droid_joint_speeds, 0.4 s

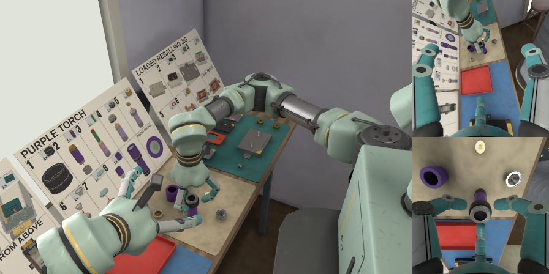R joints 84 44 -82 113 -132 117 71, 454 -204 73, 0 0 -100, -75 66 0, 50, tips 0 -33 133, 28 17 134, -28 17 134. L joints 72 32 -41 110 -104 97 -133, 450 22 282, -3 -80 -60, -100 0 5, 142, tips 0 82 147, 71 -41 147, -71 -41 147. Torso joints 314. Camera 233 420 794, 22 -76 -61, -96 -27 -1

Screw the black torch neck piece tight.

[0.22, 0.00, -0.30, -0.01, 0.23, -0.28, -1.76, 0.65, 0.000, 0.000, 0.000, 0.000, 0.000, 0.000, 0.000, 0.000, 0.000, 0.00, 0.00, 0.00, 0.00, 0.00, 0.00, 0.00, 0.00, 0.000, 0.000, 0.000, 0.000, 0.000, 0.000, 0.000, 0.000, 0.000, 0.000]
